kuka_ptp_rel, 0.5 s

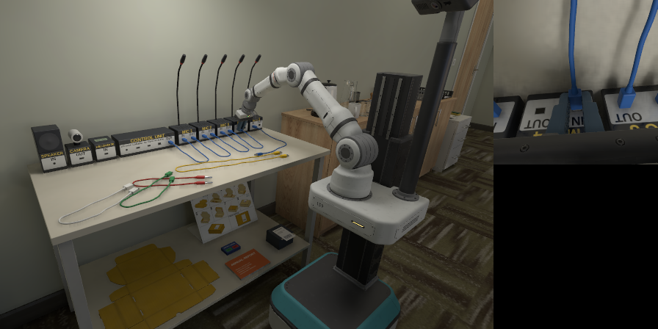R joints 97 50 68 5 37 -10, -20 -767 843, 0 -43 -90, 100 0 0, 15. Torso joints 385. Base. Camera 1000 507 1301, -60 -70 -38, -77 63 3

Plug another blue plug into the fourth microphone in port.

PTP_REL {A1 -0.13, A2 1.61, A3 -2.54, A4 0.09, A5 -0.39, A6 0.17}
GRIP(0.0)
